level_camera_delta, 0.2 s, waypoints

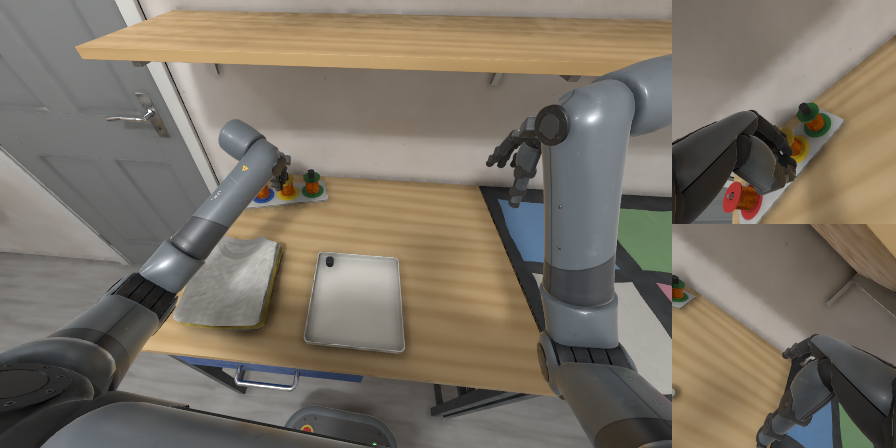R 325 308 384, 0 100 0, 15 0 99, 96, tips 17 -13 122, 29 106 123, 6 107 125, -18 107 121. L -166 476 575, 0 100 0, -11 0 -99, 12, tips 17 -32 123, 25 -61 124, 6 -60 124, -14 -42 57. Base. Head 9 49. Camera 1401, 0 75 66, 100 0 0

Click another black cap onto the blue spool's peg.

R500500500 L466499528501498501488t503473489i499514495m500514493r500500500 B500500500 E501500
